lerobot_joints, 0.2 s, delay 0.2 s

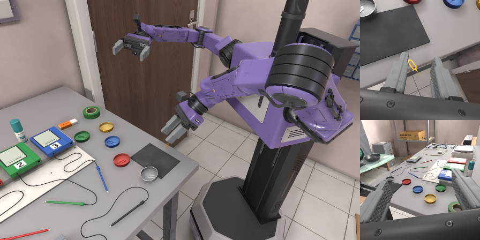R joints 147 94 43 114 -4 -48 116, 507 -262 214, 49 87 -7, 87 -48 12, 94. L joints 133 17 61 131 45 83 98, 434 26 37, 70 2 -72, 5 -100 3, 36. Torso joints 617. Camera 607 590 534, -28 -75 -59, -95 32 5
{"right_j1.pos": 146.5, "right_j2.pos": 94.0, "right_j3.pos": 43.0, "right_j4.pos": 114.1, "right_j5.pos": -4.5, "right_j6.pos": -48.2, "right_j7.pos": 115.9, "right_grip.pos": 100, "left_j1.pos": 133.0, "left_j2.pos": 17.0, "left_j3.pos": 60.8, "left_j4.pos": 131.5, "left_j5.pos": 45.2, "left_j6.pos": 82.9, "left_j7.pos": 97.8, "left_grip.pos": 39, "t1.pos": 617.0}

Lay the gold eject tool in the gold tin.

{"right_j1.pos": 146.6, "right_j2.pos": 94.0, "right_j3.pos": 43.0, "right_j4.pos": 114.0, "right_j5.pos": -4.5, "right_j6.pos": -48.2, "right_j7.pos": 115.9, "right_grip.pos": 100, "left_j1.pos": 132.1, "left_j2.pos": 6.0, "left_j3.pos": 62.4, "left_j4.pos": 121.1, "left_j5.pos": 53.4, "left_j6.pos": 96.1, "left_j7.pos": 104.9, "left_grip.pos": 39, "t1.pos": 616.6}
